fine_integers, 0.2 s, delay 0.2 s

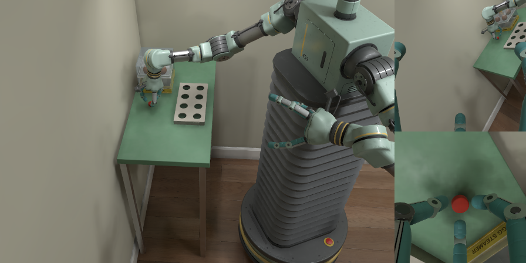R 582 -457 37, 14 -10 -99, -7 -99 9, 35, tips 0 -26 147, 22 13 147, -22 12 146. L 366 249 483, 51 -83 -21, -86 -48 -17, 142, tips 0 82 147, 71 -41 147, -71 -41 147. Base. Camera 836 913 1217, -23 -67 -71, -94 34 -1
58224,-45674,3683,30395,-1043,2233,3509,0,-2551,14664,2232,1281,14660,-2212,1246,14614,36620,24897,48312,17458,-11841,15507,14210,0,8201,14657,7110,-4105,14652,-7110,-4103,14653,0,0,0

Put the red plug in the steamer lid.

58262,-45787,2002,30397,-1048,2202,3471,0,-2556,14661,2236,1295,14655,-2227,1244,14609,36639,24902,48305,17454,-11850,15518,14210,0,8202,14656,7110,-4105,14652,-7111,-4104,14652,-12,-11,0
